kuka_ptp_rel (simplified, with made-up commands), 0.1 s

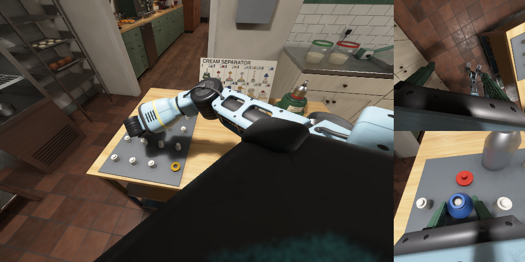R joints 102 13 -114 65 -134 73 110, 677 -189 869, 56 -44 -70, -62 -79 1, 58. L joints 139 63 -102 92 104 -104 30, 472 410 1160, 0 0 -100, 0 -100 0, 110. Torso joints 464. Base. Head -40 48. Camera 137 -51 1380, 51 -43 -74, -64 -77 0

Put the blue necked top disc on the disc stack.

R: PTP_REL {A1 1.53, A2 0.84, A3 0.60, A4 1.97, A5 0.66, A6 1.33, A7 -0.45}
R: GRIP(53.2)
L: PTP_REL {A1 0.03, A2 0.05, A3 0.01, A4 0.08, A5 0.01, A6 -0.01, A7 0.04}
